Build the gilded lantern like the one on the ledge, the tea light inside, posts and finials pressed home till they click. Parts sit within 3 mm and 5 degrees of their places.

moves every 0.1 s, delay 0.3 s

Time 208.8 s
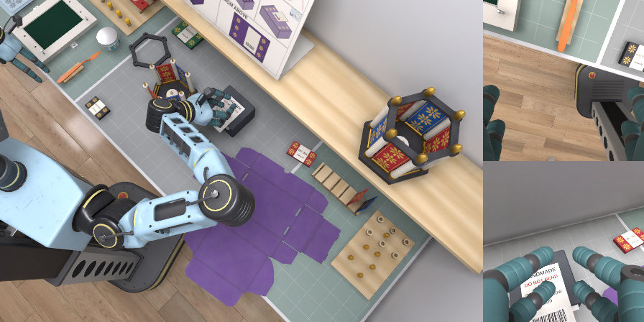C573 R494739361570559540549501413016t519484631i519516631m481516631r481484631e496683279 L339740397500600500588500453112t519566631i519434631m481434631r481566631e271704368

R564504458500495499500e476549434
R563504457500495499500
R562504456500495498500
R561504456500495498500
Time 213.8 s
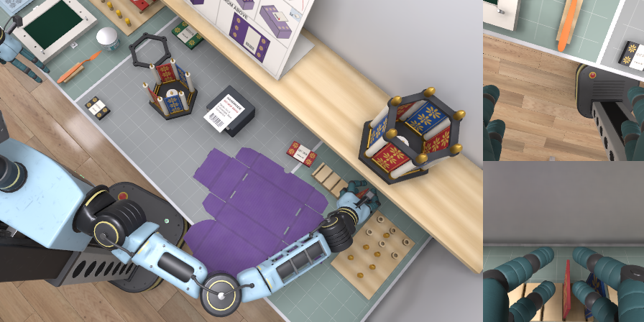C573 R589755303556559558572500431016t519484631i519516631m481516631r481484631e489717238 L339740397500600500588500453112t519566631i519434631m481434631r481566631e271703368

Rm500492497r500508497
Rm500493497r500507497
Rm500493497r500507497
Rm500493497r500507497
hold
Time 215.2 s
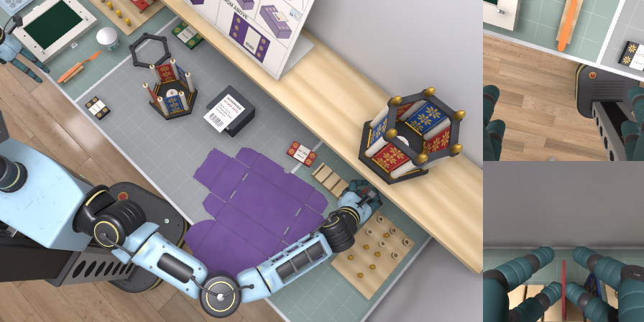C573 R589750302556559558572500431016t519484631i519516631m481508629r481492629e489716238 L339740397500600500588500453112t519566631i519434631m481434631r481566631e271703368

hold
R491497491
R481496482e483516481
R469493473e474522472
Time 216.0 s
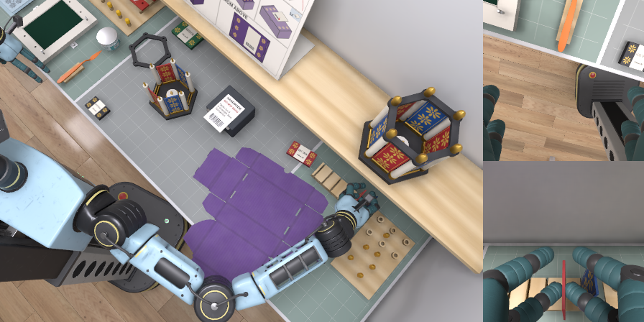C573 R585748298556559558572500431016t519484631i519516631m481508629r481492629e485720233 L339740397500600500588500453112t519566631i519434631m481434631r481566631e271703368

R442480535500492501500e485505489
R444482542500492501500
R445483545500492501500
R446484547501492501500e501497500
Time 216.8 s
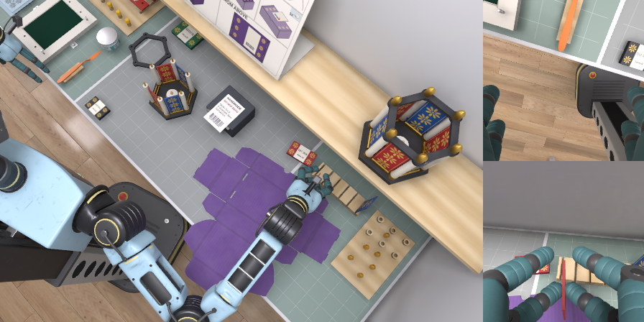C573 R548737313549559565580500440016t519484631i519516631m481508629r481492629e473724222 L339740397500600500588500453112t519566631i519434631m481434631r481566631e271703368

R447484549500493501500e522488517
R448484548501493501500
R448483547501493500500
R448483547501493500500
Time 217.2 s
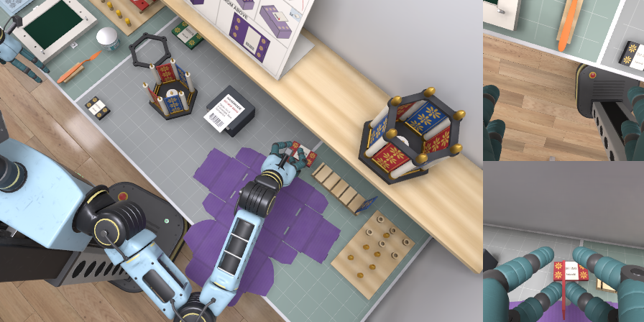C573 R531732329543559568585499447016t519484631i519516631m481508629r481492629e478721226 L339740397500600500588500453112t519566631i519434631m481434631r481566631e271703368

R447482546500493500500
R447482546500493500500
R447482545500493500500
R446483544501493500500
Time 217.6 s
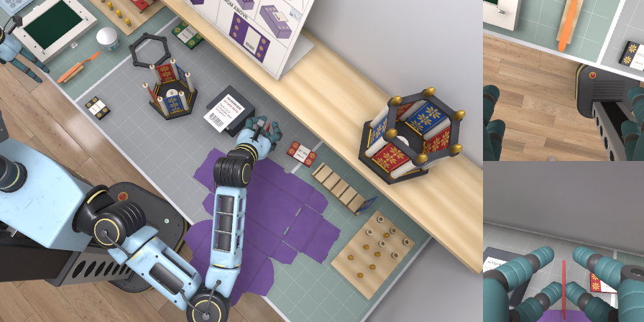C573 R514726345538559571588500453016t519484631i519516631m481508629r481492629e487715234 L339740397500600500588500453112t519566631i519434631m481434631r481566631e271703368

R445482543501493500500
R444483542501493500500e517468552
R444483542500492501500e512465556
R444485541500492500500e507465557
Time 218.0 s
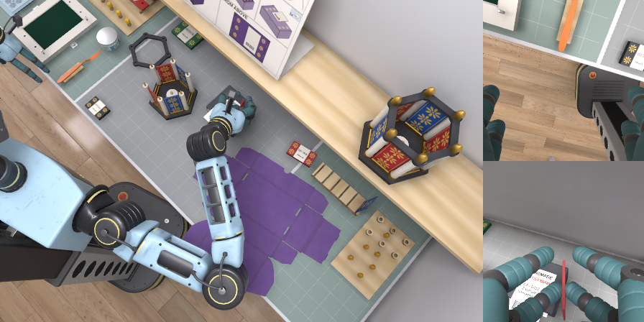C573 R497721360533559574591499460016t519484631i519516631m481508629r481492629e496705249 L339740397500600500588500453112t519566631i519434631m481434631r481566631e271703368

R444487541500492500500e501465559
R444492540501492500500
R448498537501492500500
R459505528
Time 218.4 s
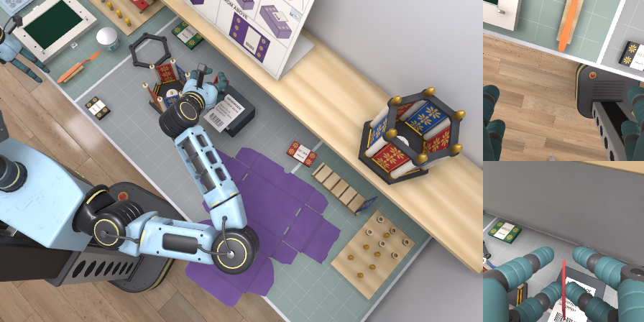C573 R479715375527559576594500467016t519484631i519516631m481508629r481492629e499694268 L339740397500600500588500453112t519566631i519434631m481434631r481566631e271703368

R472511518501496501500
R485510509
hold
hold
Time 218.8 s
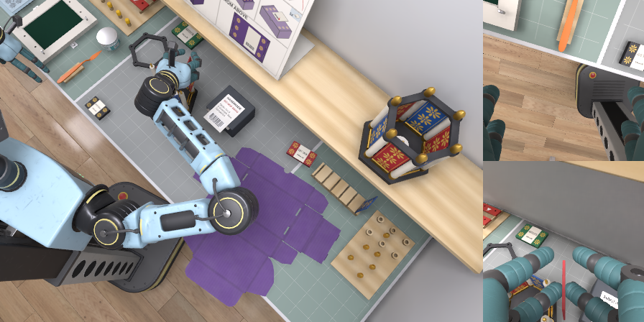C573 R464715386522559578596499474016t519484631i519516631m481508629r481492629e497688281 L339741397500600500588500453112t519566631i519434631m481434631r481566631e271703368

hold
hold
hold
hold
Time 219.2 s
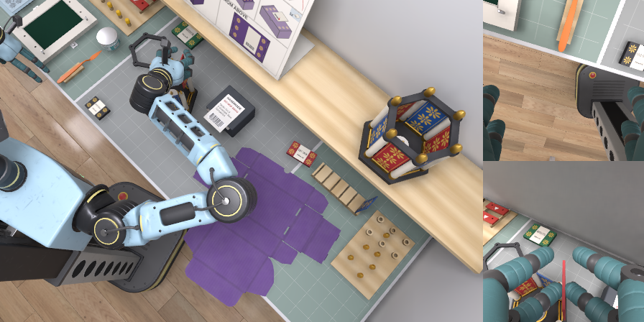C573 R460717388520559579597500476016t519484631i519516631m481508629r481492629e497688285 L339740397500600500588500453112t519566631i519434631m481434631r481566631e271703368

R501500498
hold
R501500498
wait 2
R500511499
R500524500501499500500
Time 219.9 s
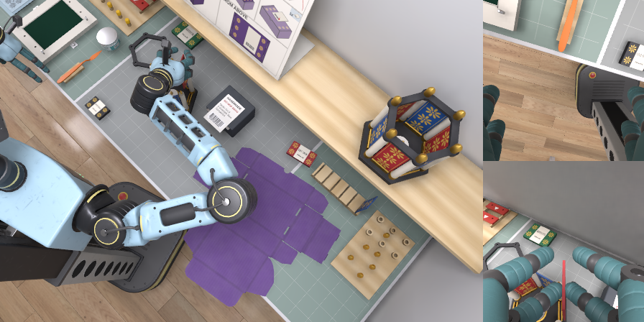C573 R460718388520559579597500476016t519484631i519516631m481508629r481492629e497688285 L339740397500600500588500453112t519566631i519434631m481434631r481566631e271703368

R499540501
R497551501e503518508
R494557501501500500500e502518512
R492558500
R492551499
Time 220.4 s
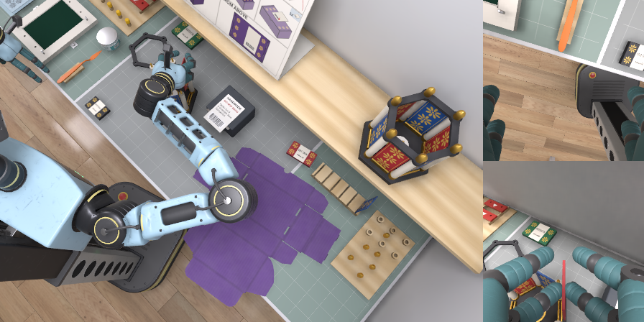C573 R460726389519558579597501476016t519484631i519516631m481508629r481492629e498692286 L339740397500600500588500453112t519566631i519434631m481434631r481566631e271703368

R495541499
R498528499
R500518499
R500511498
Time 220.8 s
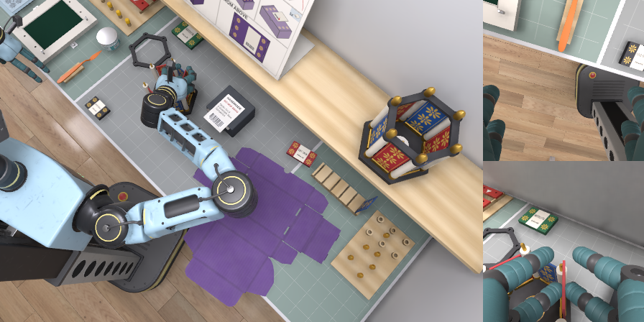C573 R458742389519558579597501476016t519484631i519516631m481508629r481492629e498697289 L339741397500600500588500453112t519566631i519434631m481434631r481566631e271703368

R500509498500499500500
R500507498500496500500
R501506499500494500500
R501504499500494500500
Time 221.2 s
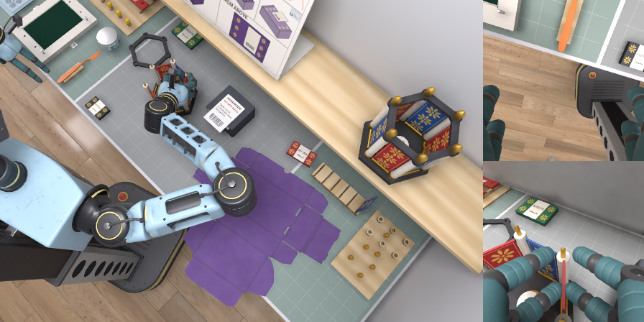C573 R458751389519558580597501476016t519484631i519516631m481508629r481492629e498701291 L339740397500600500588500453112t519566631i519434631m481434631r481566631e271703368

R500503499
R500502499
hold
hold
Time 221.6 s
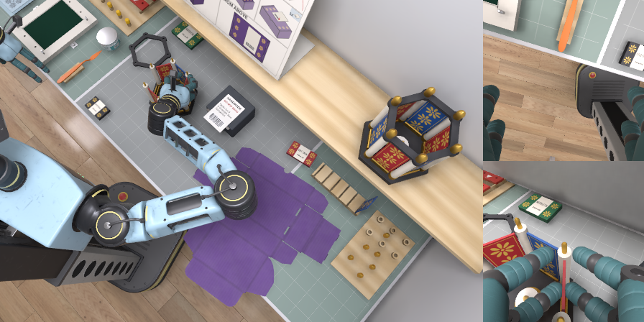C573 R458752389515558580598500481016t519484631i519516631m481508629r481492629e499702290 L339740397500600500588500453112t519566631i519434631m481434631r481566631e271703368

Rm500503500r500497500
hold
hold
Rm500503499r500497499
Rm500503501r500497501
